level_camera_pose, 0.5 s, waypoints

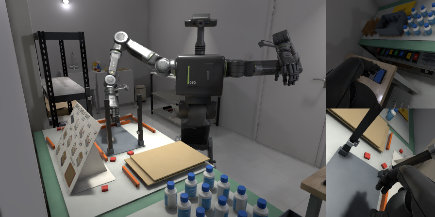R -292 444 1208, -14 99 0, 39 5 -92, 37, tips 15 21 124, 23 73 125, 6 73 126, -10 41 66, -21 39 60. L 568 191 1048, 0 100 0, 9 0 100, 96, tips 15 12 123, 21 -106 124, 4 -106 125, -13 -107 122, -28 -104 102. Base. Camera 598, 0 30 95, 100 0 0
R427611552486599500539505408037t500500500i500500500m500500500r500500500l500500500 L642548512500600500509500600096t500500500i500500500m500500500r500500500l500500500 B500500500

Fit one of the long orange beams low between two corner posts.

R416618535473595485486480403037l500500499
